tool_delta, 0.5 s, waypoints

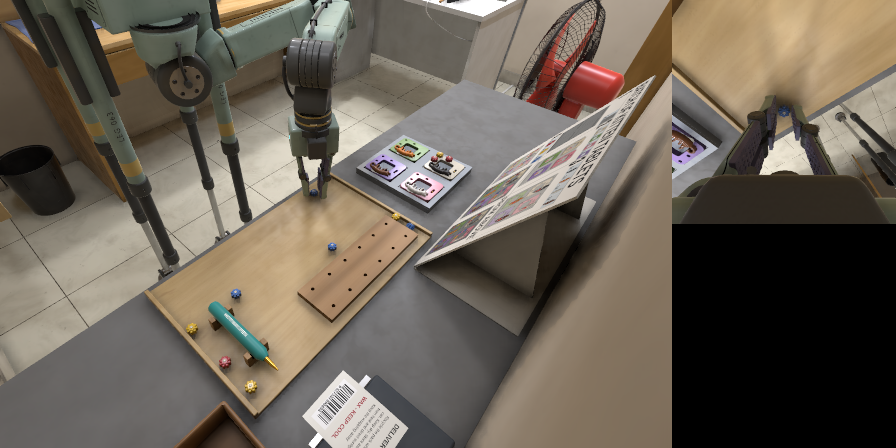R -28 485 566, 0 100 0, -98 0 -20, 20. Base. Camera 520, 2 72 69, 100 -3 0

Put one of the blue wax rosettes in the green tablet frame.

R500500500500500500490
